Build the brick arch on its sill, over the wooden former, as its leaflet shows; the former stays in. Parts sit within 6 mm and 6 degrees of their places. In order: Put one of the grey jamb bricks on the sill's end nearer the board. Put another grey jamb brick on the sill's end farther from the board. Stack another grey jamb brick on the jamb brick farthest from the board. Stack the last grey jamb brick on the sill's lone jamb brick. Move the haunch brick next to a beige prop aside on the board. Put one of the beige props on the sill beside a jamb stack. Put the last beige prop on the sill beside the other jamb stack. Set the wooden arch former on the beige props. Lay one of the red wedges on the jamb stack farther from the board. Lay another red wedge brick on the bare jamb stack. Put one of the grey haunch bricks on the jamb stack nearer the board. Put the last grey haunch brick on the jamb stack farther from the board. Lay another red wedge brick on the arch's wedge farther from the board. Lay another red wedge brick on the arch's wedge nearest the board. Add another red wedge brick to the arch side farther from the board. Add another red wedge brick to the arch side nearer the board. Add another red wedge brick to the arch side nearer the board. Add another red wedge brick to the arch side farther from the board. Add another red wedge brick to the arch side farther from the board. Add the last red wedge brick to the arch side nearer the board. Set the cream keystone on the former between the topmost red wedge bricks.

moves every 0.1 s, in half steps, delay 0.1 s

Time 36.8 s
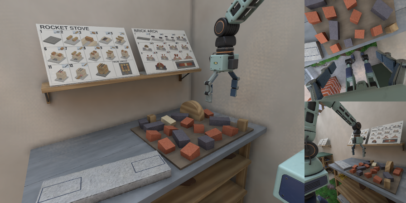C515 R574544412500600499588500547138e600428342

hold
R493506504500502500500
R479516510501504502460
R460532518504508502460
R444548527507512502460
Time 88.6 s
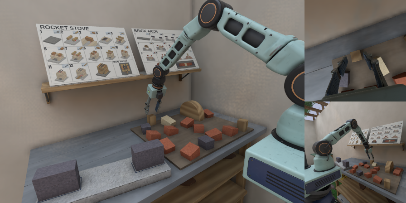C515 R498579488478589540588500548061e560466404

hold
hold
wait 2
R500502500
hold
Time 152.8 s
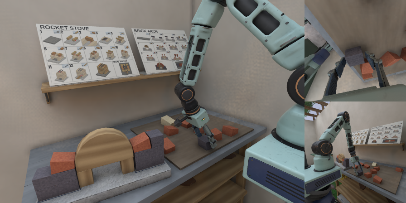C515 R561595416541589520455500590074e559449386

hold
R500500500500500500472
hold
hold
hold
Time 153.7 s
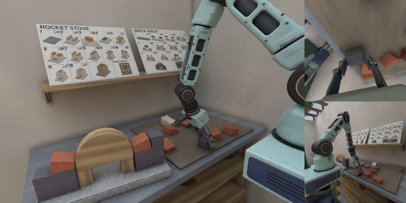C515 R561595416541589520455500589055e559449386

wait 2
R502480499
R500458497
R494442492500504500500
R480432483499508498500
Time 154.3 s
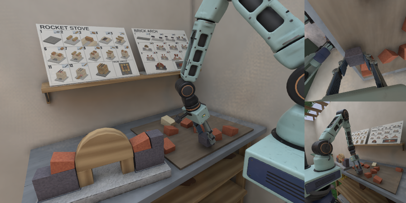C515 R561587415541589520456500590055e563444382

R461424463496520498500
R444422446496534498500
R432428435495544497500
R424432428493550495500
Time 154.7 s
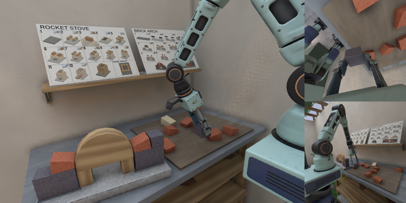C515 R551572407544589510473502596055e567439376

R420440427493552495500
R418444428495556497500
R412448427495558497500
R411452429496560495500
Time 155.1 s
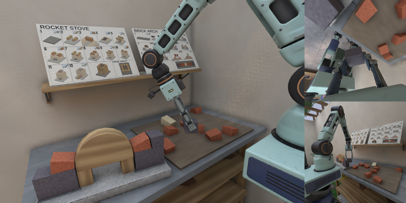C515 R531557389546587485519506598055e562440373

R411458432495560494500
R406462433496562495500
R406468435498562494500
R406472438498562494500
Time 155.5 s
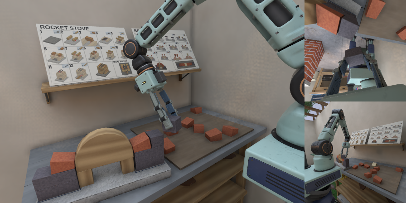C515 R511549375539585464561506579055e555444373

R406476441498560494500
R404478442498562494500
R404482445499562496500
R405484449499560496500
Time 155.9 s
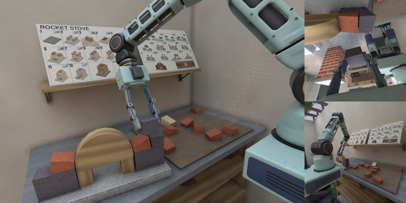C515 R491544363523583449589503545055e550447372

R402486452499562496500
R400492456500562494500
R400494462500562494500
R398496466500560494500
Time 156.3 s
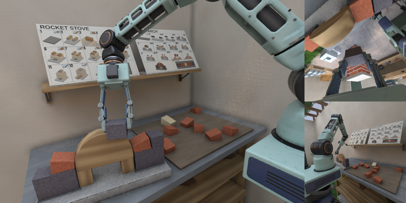C515 R472542354505583444600498507055e546448370

R397500474502560496500
R394504480503562495500
R393508485505562496500
R393512491505562496500
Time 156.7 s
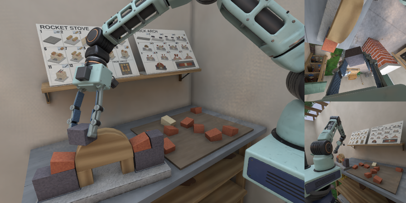C515 R449543349485584448593493463055e541451365

R392516499506562498500
R392522505506562498500
R393532512507560499500
R401540519508558501500
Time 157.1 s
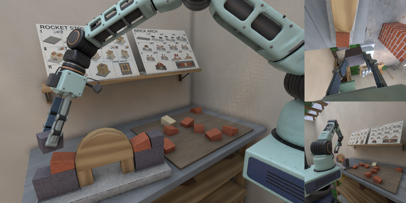C515 R426547349468587462566493426055e533457358

R424544522510548502500
R448544525510536502500
R473538523507522502500
R491530518506512500500
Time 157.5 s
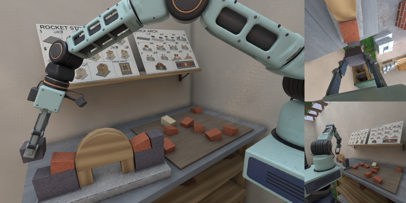C515 R412557354459589480540498409055e524467350

R501518510503506500500
R502512506
hold
hold
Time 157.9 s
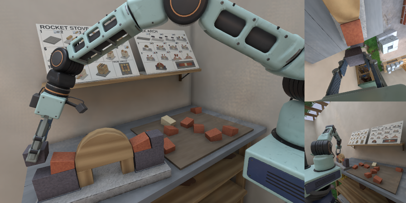C515 R412561356458589483537499407055e523468349

hold
R507512489
R513524481503502500500
R516530484
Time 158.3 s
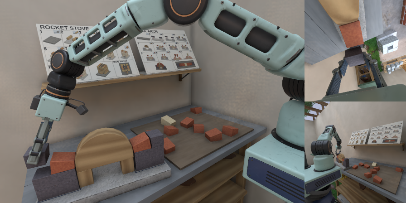C515 R413563354458589483537499407055e523468349

R513528494
R508524501
R506518500
R503510500
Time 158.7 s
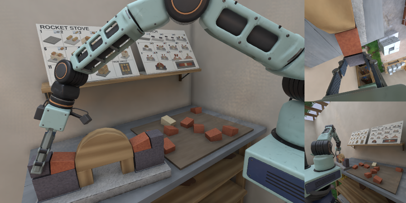C515 R415569353458589484536501407055e523468348

R500506500
hold
R500506500500500500516
hold
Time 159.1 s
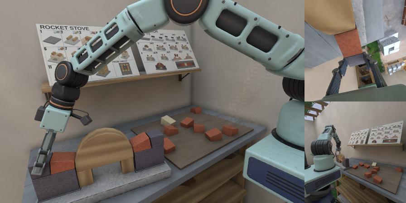C515 R415570353458589484536500407055e522468348

hold
hold
hold
hold
R511484504
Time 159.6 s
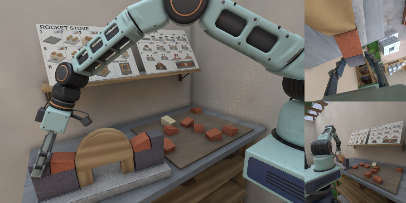C515 R415570353458589484536500407071e522468348

R519468507
R525454511
R530448514
R538442523
